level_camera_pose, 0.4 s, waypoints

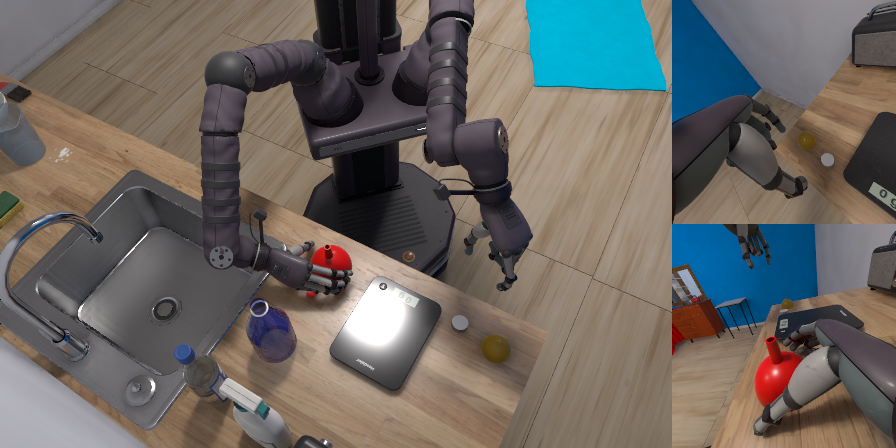R -113 1083 632, 64 64 44, 65 -14 -74, 114, tips 15 -25 137, 21 109 141, 4 110 141, -13 110 136, -28 111 118. L 204 914 501, -12 99 -9, -51 1 86, 50, tips 15 4 140, 15 -88 140, 7 -35 79, -9 -32 70, -23 -32 62. Camera 1109, -7 83 56, 100 9 0
R472771408564564544565486426114t500500500i500500500m500500500r500500500l500500500 L551728375488599491449501586050t500500500i500500500m500500500r500500500l500500500

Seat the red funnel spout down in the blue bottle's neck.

R472771408564564544565486426104t500510502i500494500m500494500r500494500l500496502 L551728375488599492449501586051i500499500r500500499l500500499
